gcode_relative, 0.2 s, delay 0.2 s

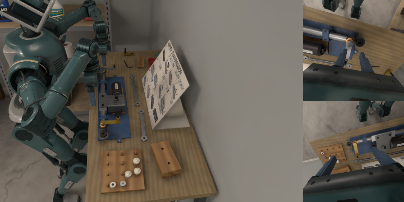R 300 -301 260, 0 0 -100, 0 100 0, 110. L 333 160 127, 3 -1 -100, -2 100 -1, 39. Base. Camera 395 -1144 928, 13 75 -65, 99 -14 4

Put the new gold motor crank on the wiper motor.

T1 G91 G1 X-1.1 Y-1.5 Z-0.3
T2 G91 G1 X25.7 Y39.8 Z-2.0 A0.3 B0.2 C0.5 S38.8
